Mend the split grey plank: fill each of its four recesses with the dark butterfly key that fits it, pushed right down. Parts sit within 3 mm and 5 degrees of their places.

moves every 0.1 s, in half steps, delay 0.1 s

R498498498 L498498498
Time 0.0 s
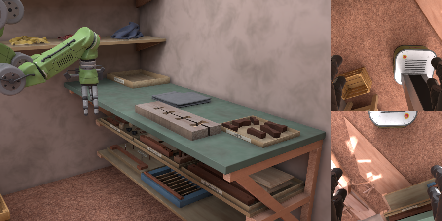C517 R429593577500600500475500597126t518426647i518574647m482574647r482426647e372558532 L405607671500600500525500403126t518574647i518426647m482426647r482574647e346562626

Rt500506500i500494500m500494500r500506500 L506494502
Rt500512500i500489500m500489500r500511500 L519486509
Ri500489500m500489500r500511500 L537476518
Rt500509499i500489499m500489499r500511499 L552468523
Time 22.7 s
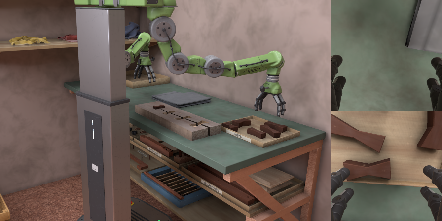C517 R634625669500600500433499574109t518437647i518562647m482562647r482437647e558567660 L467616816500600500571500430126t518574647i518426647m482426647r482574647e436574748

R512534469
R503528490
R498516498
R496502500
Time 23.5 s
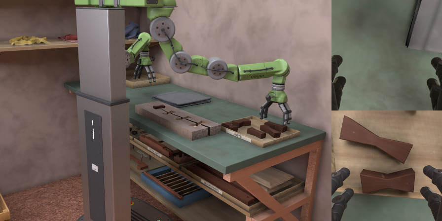C517 R637632663500600500432500574109t518437647i518562647m482562647r482437647e560569659 L467616816500600500571500430126t518574647i518426647m482426647r482574647e437574748

R496498502
R496496502
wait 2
R496498500
hold
R498496500500496500500t500505500i500496500m500496500r500504500
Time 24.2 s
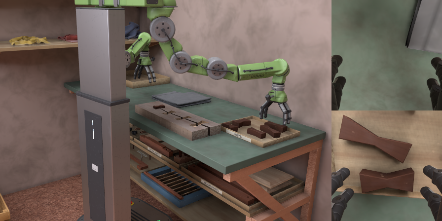C517 R637632664500600500432500574109t518437647i518562647m482562647r482437647e559569659 L467616816500600500571500430126t518574647i518426647m482426647r482574647e437574748

R500492502500490500500t500511500i500490500m500490500r500510500
R500492502500482500500t500511500i500489500m500490500r500510500
R500496502500474500500t500508500i500490500m500490500r500510500
R500498502500468500500t500505500i500490500m500490500r500510500
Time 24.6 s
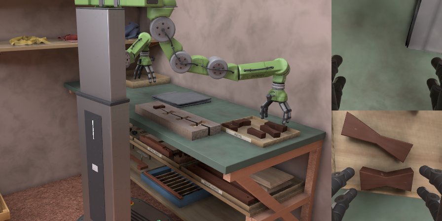C517 R637631664500600500425500567089t518448647i518553647m482554647r482446647e560568659 L467616816500600500571500430126t518574647i518426647m482426647r482574647e437574748

R500498502500466500500t500504500i500489500m500489500r500511500
R500496502500466498500t500505500i500489500m500489500r500511500
R500496502500468498500t500506500i500489500m500489500r500511500
R498498502500468500500t500508500i500488500m500488500r500512500
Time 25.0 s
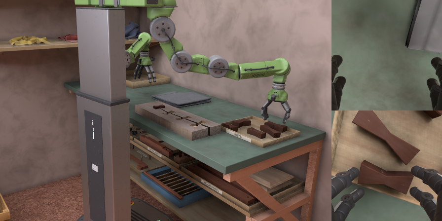C517 R638631665500600500411500546072t518453647i518541647m482542647r482458647e560567659 L467616816500600500571500430126t518574647i518426647m482426647r482574647e437574748

R500496502500466500500t500508500i500488500m500488500r500512500
R500496502500466500500t500509500i500488500m500488500r500512500
R500498502500468500500t500512500i500494500m500494500r500506500
R500498502500468500500t500512499i500495499m500495499r500506499
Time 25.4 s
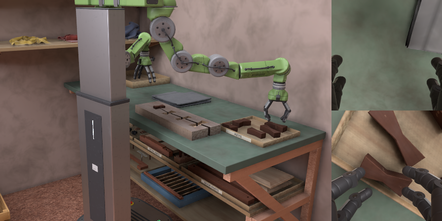C517 R638631665500600500402500522048t518463647i518528647m482528647r482472647e561565659 L467616816500600500571500430126t518574647i518426647m482426647r482574647e437574748

R500498502500466498500t500502499i500496499m500496499r500504499
R500498502500466498500t500503499i500490498m500490498r500510498
R498498502500468500500t500504500i500499500m500499500r500501500
R498498502500468500500t500504500i500498499m500498499r500503499
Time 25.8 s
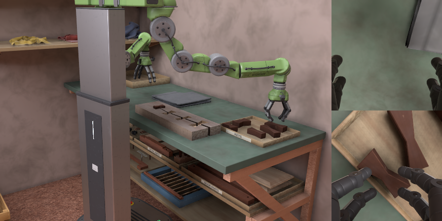C517 R639631666500600500400500497034t518471646i518521646m482521646r482479646e562564660 L467616816500600500571500430126t518574647i518426647m482426647r482574647e436574748

R500498504500466500500t500500501i500504501m500504501r500496501
R500498502500466500500t500499500i500501500m500501500r500499500
R500498502500468500500t500502500i500502501m500502501r500497501
R500498502500468500500
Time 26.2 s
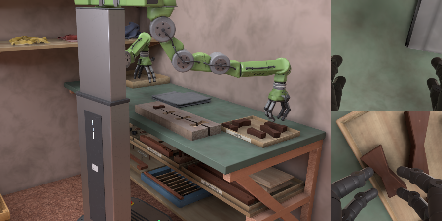C517 R639631666500600500404500472034t518473646i518523646m482523646r482477646e563563660 L467616816500600500571500430126t518574647i518426647m482426647r482574647e437574748

R498498502500468500500
R498498500500466498500i500501500e502504502
R500500500500466498500
R498502500500468500500
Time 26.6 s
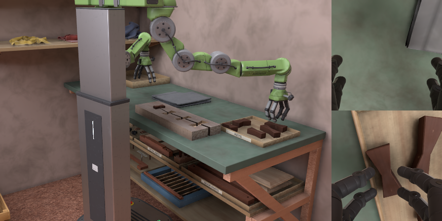C517 R640632667500600500414500449032t518476646i518524647m482524647r482476647e563563660 L467616816500600500571500430126t518574647i518426647m482426647r482574647e437574748

R498500500500468500500
R498500500500474500500
hold
hold
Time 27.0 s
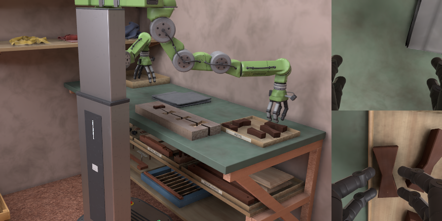C517 R640632667500600500426500432032t518476646i518524647m482524647r482476647e563562660 L467616816500600500571500430126t518574647i518426647m482426647r482574647e437574748

hold
R498506500
R498514500
R496520500
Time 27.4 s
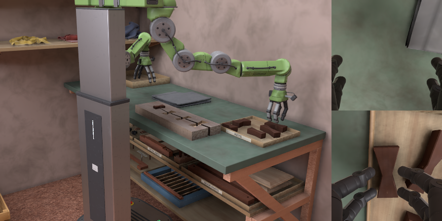C517 R640634667500600500426500432032t518476646i518524647m482524647r482476647e564562660 L467616816500600500571500430126t518574647i518426647m482426647r482574647e437574748

R496524498
R496520498
R498514498
R496506498
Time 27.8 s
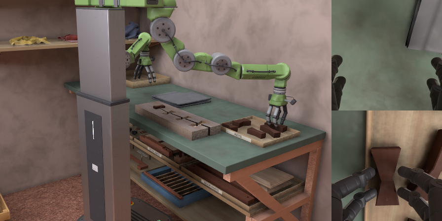C517 R640638667500600500426500432032t518476646i518524647m482524647r482476647e564564660 L467616816500600500571500430126t518574647i518426647m482426647r482574647e437574748

R494502496
hold
hold
hold
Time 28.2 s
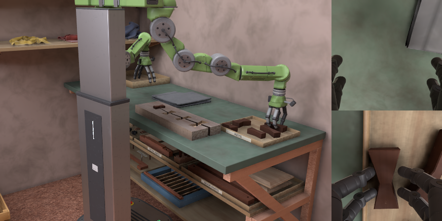C517 R639639666500600500426500432032t518476646i518524647m482524647r482476647e563565660 L467616816500600500571500430126t518574647i518426647m482426647r482574647e437574748

Rt500504500i500495500m500495500r500505500
R498498502
Rt500504500i500495500m500495500r500505500
R498498502t500504500i500498500m500499500r500502500
Rt500502499i500495498m500495498r500505498
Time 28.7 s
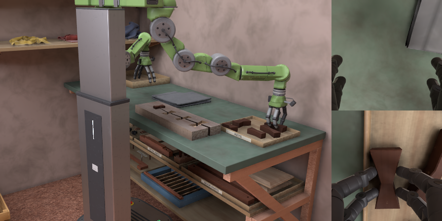C517 R640639667500600500426500432026t518479647i518521647m482521647r482479647e563565660 L467616816500600500571500430126t518574647i518426647m482426647r482574647e437574748

Rt500506498i500490496m500489496r500510496
Rt500508497i500485495m500485495r500515495
R498498498i500487496r500514495
R498494498
R498478500m500487496
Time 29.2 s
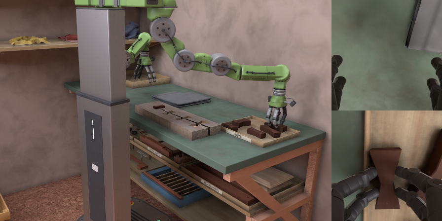C517 R640639667500600500426500432023t518480646i518519646m482519646r482480646e564565660 L467616816500600500571500430126t518574647i518426647m482426647r482574647e437574748

R496460502
R493438515500506500500
R488426531500510500500
R482436561500516500500
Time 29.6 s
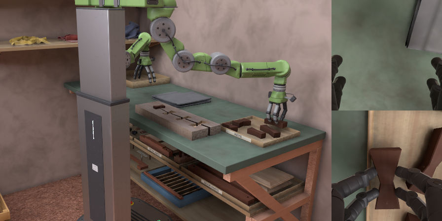C517 R639630669500600500424500435023t518480646i518519646m482519646r482480646e562561662 L467616816500600500571500430126t518574647i518426647m482426647r482574647e437574748

R472460590500522500500
R459482601500524500500
R447494600500524500500
R432498587500524500500
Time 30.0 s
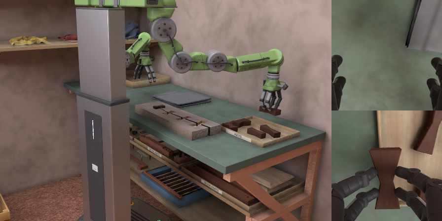C517 R633623688501600500415500447023t518480646i518519646m482519646r482480646e556564671 L467616816500600500571500430126t518574647i518426647m482426647r482574647e437574748

R419496574502522500500
R406498564502522502500
R402498557500524502500
R399500553500524502500
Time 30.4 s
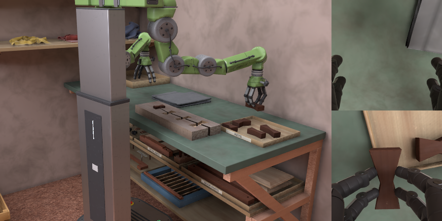C517 R615623704501600500407501463023t518480646i518519646m482519646r482480646e542571675 L467616816500600500571500430126t518574647i518426647m482426647r482574647e437574748

R399500551500524502500
R397500545500524502500
R394500537500524502500
R392500527500522502500
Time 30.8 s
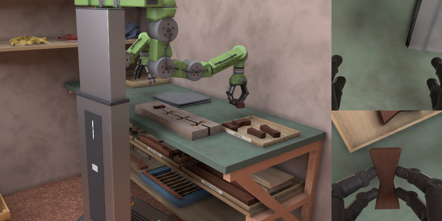C517 R593623715501600500402501481023t518480646i518519646m482519646r482480646e526577674 L467616816500600500571500430126t518574647i518426647m482426647r482574647e437574748

R389500519500522502500e433514480
R387500516500524502500e434512474
R389500513500524502500e438514472
R389500513500524502500e444514470
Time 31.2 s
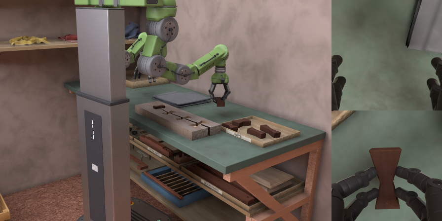C517 R569623720501600500400501498023t518480646i518519646m482519646r482480646e511580669 L467616816500600500571500430126t518574647i518426647m482426647r482574647e437574748

R391502511500522502500e450512469
R400504511500520502500
R414506508500518504500
R440510506
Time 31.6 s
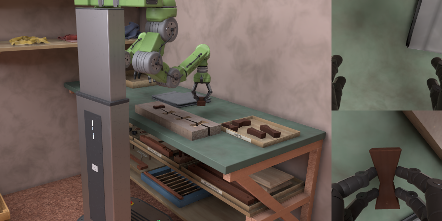C517 R547623723502600500401502515023t518480646i518519646m482519646r482480646e502583663 L467616816500600500571500430126t518574647i518426647m482426647r482574647e437574748

R466516502500502502500
R486512501
R496504498
hold
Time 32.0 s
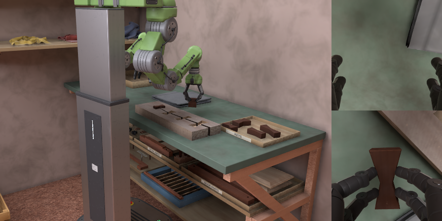C517 R540626724501600500402501517023t518480646i518519646m482519646r482480646e500585661 L467616816500600500571500430126t518574647i518426647m482426647r482574647e437574748

hold
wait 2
Rt500509497r500513496
R502500496
hold
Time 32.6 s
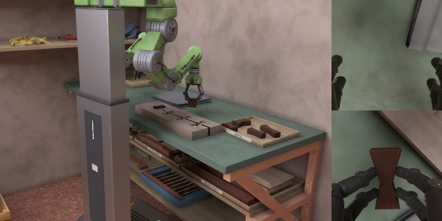C517 R541626723500600500401500517023t518480646i518519646m482519646r482480646e500585661 L467616816500600500571500430126t518574647i518426647m482426647r482574647e437574748

hold
hold
B500500497
B499500488
B498500475
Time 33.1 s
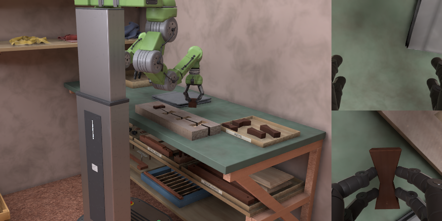C517 R541626722500600500402500519023t518480646i518519646m482519646r482480646e500585660 L469616816500600500570500429126t518574647i518426647m482426647r482574647e438574748

B497501461
B496501450
B496501441
R498498498 B495501434
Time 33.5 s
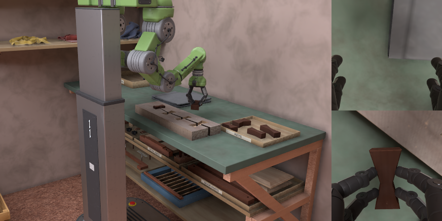C517 R545626707500600500405500532023t518480646i518519646m482519646r482480646e496585652 L488616810500600500560500420126t518574647i518426647m482426647r482574647e447574748

B495501428
B495501425
B495501425
B494501427
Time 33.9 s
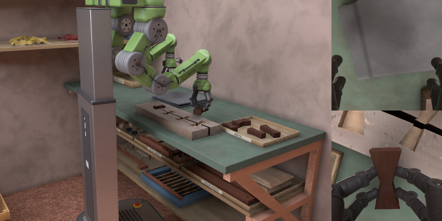C517 R548626683500600500415500553023t518480646i518519646m482519646r482480646e488585641 L515616797500600500540500409126t518574647i518426647m482426647r482574647e461574745

B495501432
B496501439
B496501448
B497501460
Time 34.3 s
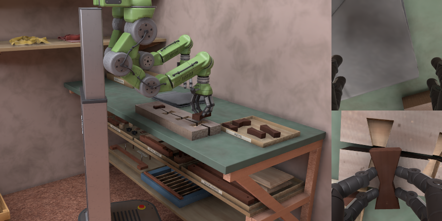C517 R546626663500600500426500568023t518480646i518519646m482519646r482480646e479585632 L534616781500600500522500403126t518574647i518426647m482426647r482574647e472574740

B498501472
B499500485
hold
hold
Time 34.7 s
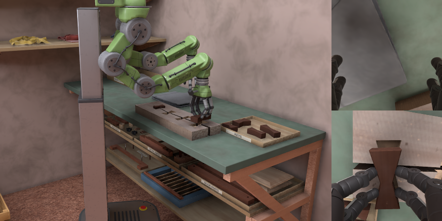C517 R545626657500600500430500571023t518480646i518519646m482519646r482480646e476585630 L540616776500600500517500401126t518574647i518426647m482426647r482574647e475574738

hold
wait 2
R494502496
R492504497500502500500
R492506497
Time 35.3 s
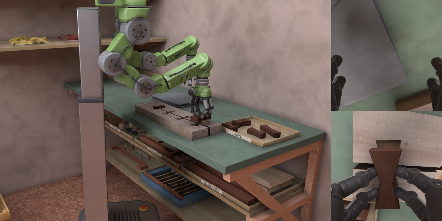C517 R544626657500600500430500572023t518480646i518519646m482519646r482480646e475585630 L539616776500600500517500402126t518574647i518426647m482426647r482574647e475574738

R490506495500502500500
R490508495
R492508495
R494508496
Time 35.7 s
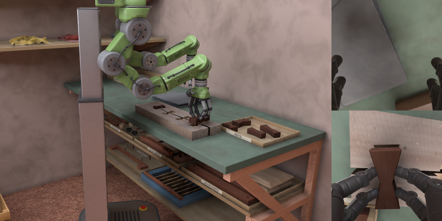C517 R543628657500600500431500572023t518480646i518519646m482519646r482480646e473586629 L539616776500600500517500402126t518574647i518426647m482426647r482574647e475574738

R496508498
R498510500
R498510500
R498510498
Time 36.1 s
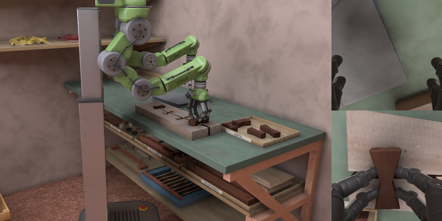C517 R542630657500600500431500572023t518480646i518519646m482519646r482480646e473587629 L539616776500600500517500402126t518574647i518426647m482426647r482574647e475574738

R498510498
R498510498
R498510498
R498510498
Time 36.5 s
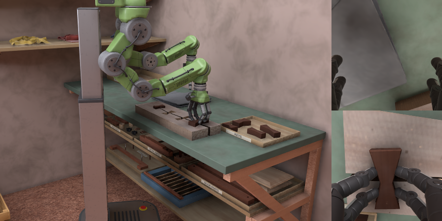C517 R542632656500600500431500572023t518480646i518519646m482519646r482480646e473589629 L539616776500600500517500402126t518574647i518426647m482426647r482574647e475574738

R498508498
R498504498
hold
hold
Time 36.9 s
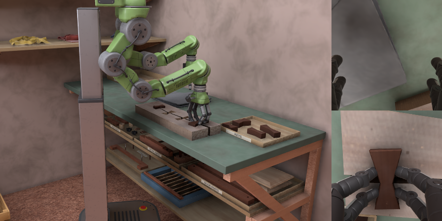C517 R542633657500600500431500572023t518480646i518519646m482519646r482480646e473589629 L539616776500600500517500402126t518574647i518426647m482426647r482574647e475574738

R498502498t500505498i500494498m500494498r500507498
R498498498t500499500i500499500m500499500r500501500
R498494498i500501500m500501500r500499500
R498488498t500498500i500501500m500501500r500498500
R502472498500496500500t500498500i500502500m500502500r500498500
R510458497500490500500t500497500i500503500m500503500r500497500
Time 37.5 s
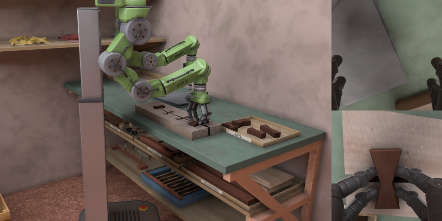C517 R542632656500600500431500572027t518478646i518521647m482521647r482478647e473588629 L540616776500600500517500402126t518574647i518426647m482426647r482574647e475574738

R528460494500480500500t500492500i500509500m500509500r500492500
R547472489500470500500t500491500i500511500m500511500r500490500
R559484486500464500500
R563492486500464500500
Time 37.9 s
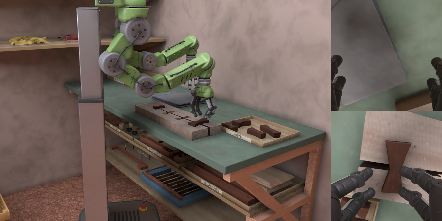C517 R550624655500600500419500559044t518469646i518530647m482530647r482470647e481582632 L539616776500600500517500402126t518574647i518426647m482426647r482574647e475574738

R561496486500466498500
R559496486500464498500t500499500
R561498486500464498500
R561498488502464498500
